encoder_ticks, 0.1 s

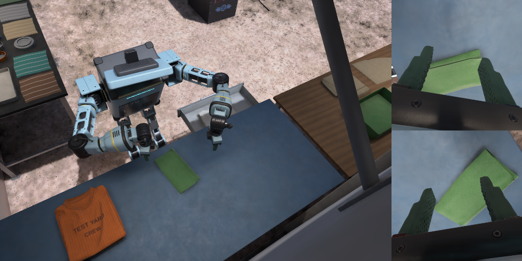R joints 116 30 -80 104 96 -101 15, 462 -109 1054, 0 0 -100, -86 50 0, 60. L joints 123 36 -92 78 97 -96 -68, 580 242 1055, 0 0 -100, 94 -34 0, 60. Torso joints 441. Base. Camera 1153 -296 2323, -46 32 -83, 50 86 6
3370,2389,1140,3231,3140,901,2220,60,3450,2461,999,2940,3155,959,1279,60,441,0,0,2048

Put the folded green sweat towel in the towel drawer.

3364,2371,1135,3235,3134,909,2274,60,3440,2449,1000,2931,3149,966,1243,57,441,0,0,2048
